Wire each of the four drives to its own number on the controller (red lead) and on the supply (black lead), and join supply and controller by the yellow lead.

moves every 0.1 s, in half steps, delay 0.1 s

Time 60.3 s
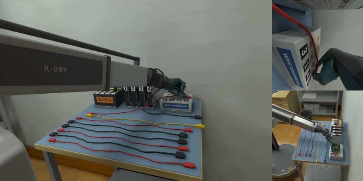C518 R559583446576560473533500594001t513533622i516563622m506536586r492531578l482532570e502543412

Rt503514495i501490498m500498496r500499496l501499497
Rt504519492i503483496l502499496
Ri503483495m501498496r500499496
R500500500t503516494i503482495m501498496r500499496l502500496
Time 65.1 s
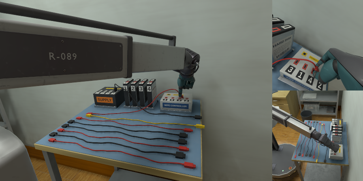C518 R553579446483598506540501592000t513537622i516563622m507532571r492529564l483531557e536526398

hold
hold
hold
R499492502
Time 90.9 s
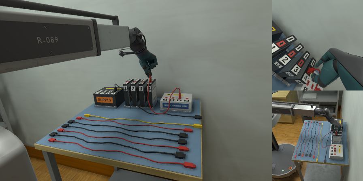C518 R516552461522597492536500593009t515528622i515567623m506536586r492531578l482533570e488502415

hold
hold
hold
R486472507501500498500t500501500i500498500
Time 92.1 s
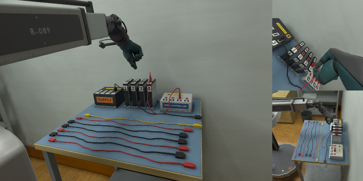C518 R495539443530595490535499594000t516538620i517557621m506535585r492531576l482532568e464492395

R425516437494500489500
R414526461494500484500
R409534485493500482500i500501500
R406538506490500483500
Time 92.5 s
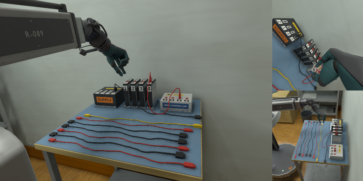C518 R478543431540591487534499594005t515530622i515564623m506536587r492531578l482532570e444498386

R405542518490500483500
R405544523493500482500
R406544521493500482500
R410546522492500483500
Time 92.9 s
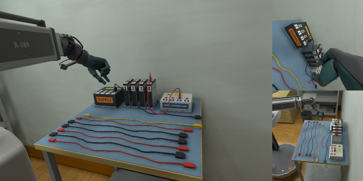C518 R457552434553583481534499594005t515530622i515565623m506536587r492531578l482532570e422508392

R414550524492498483500
R417558526492498483500
R424564526494500484500
R434572528494500484500
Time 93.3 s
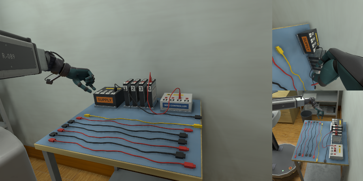C518 R440561438563574478534500594005t515530622i515565623m506536587r492531578l482532570e406518398

R442580529494500484500
R451582529495500487500
R458580528494500489500
R468566523495500491500
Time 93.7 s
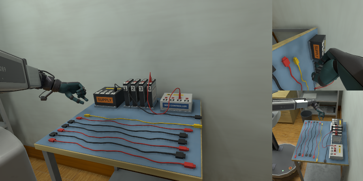C518 R426578444572565474534499594005t515530622i515565623m506536587r492531578l482532570e390536407

R478546517498498495500
R490524509499498497500
R498506504
hold
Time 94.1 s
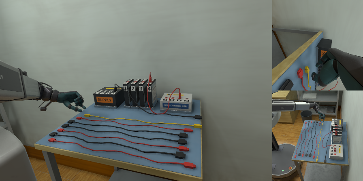C518 R421589448576560473533500594005t515530622i515565623m506536587r492531578l482532570e384547412

R502500501
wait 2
R518512494
R533526490500498500500
R533532490500496500500
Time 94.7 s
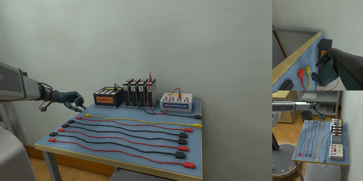C518 R423591447576560474533500594005t515530622i515565623m506536587r492531578l482532570e387550411

R525530493
R513528495
R504522500
R502512501
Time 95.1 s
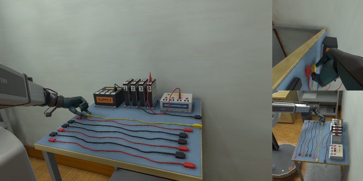C518 R427597446576560475532500595005t515530622i515565623m506536587r492531578l482532570e389555409

hold
hold
R504504502500498504500t502502500i500498500
R504504500501498507500t502505500i501495499
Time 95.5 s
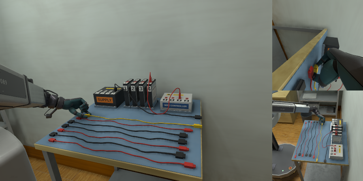C518 R427598446576560475531500595005t513530622i515565623m506536587r492531578l482532570e390555409

R504504500501500507500
R504502502501500507500t502506500
R503504499501500507500t502505500i500499500
R503504499503500508500t502505500
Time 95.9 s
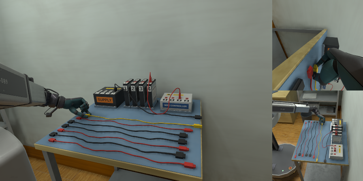C518 R427598446573564476531500595001t513534622i515564622m506536587r492531578l482532570e391553408

R504500500503500512500t502505500
R504496500506500518500t503506500i501497500
R506496501508500527500t503506499i501495499
R506494501509500534500t503507499i501495499
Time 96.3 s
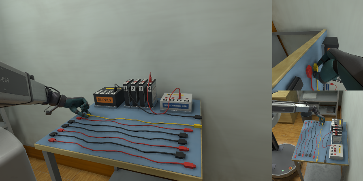C518 R427598446568570478531500595000t513537623i516564623m506536587r492531578l482532570e394550407

R507494499511500535500t503505498i500498500
R507496499513500536500t503509496i500494499m500499497r500500497l501500499
R509496499513500536500m500498496r500499496l501499496
R509496499512500538500t503506498i501495499m500498496r500499496
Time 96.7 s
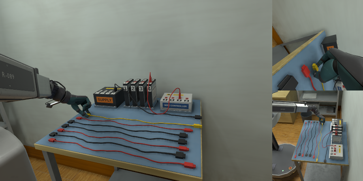C518 R427597445547587485531500595000t513538622i516563622m506537587r492531578l482532570e403543403

R510498498512500538500t502506498m500498496r500499496l501499496
R510498498513500536500m500498496r500499496l501500497
R507498499513500536500i501494499m500498496r500499496l501500497
R507500499511500535500i500495499m500498496r500499496
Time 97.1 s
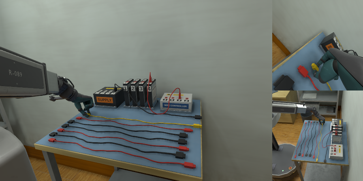C518 R428597445518598494531500595000t514539622i516563622m506535582r492530573l483531564e418538397

R510502498510500537500t501506498m500499496
R510502498512500538500m500499496r500500497
R510502498513500536500
R510502498511500535500t501508498i501493499m501499496r500500497l501500499
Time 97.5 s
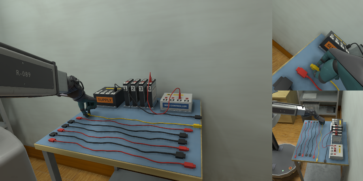C518 R428597445491600503531500595000t514538622i516562622m506534578r492529570l483531562e429539392

R507502499512500538500t500506498i501494499
R507504499512500538500t500507498i501493499r500500497
R507504499513500536500t501509497i501492498m500499497r499500497l500500499
R507506499511500535500t501510497i501491498m500499496r499500496l500500498
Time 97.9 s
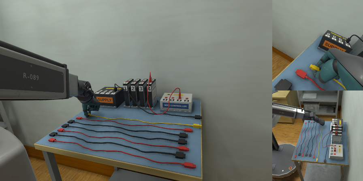C518 R429597445467594511531500595000t513539622i516562622m507533576r492529569l483531561e438541389

R506506501510500537500t502511496i502489498l501500498
R506508501512498538500t502512495i502488497m500500497r500500496l501500498
R504508500512498538500m500500497
R504508500511500535500t501512495
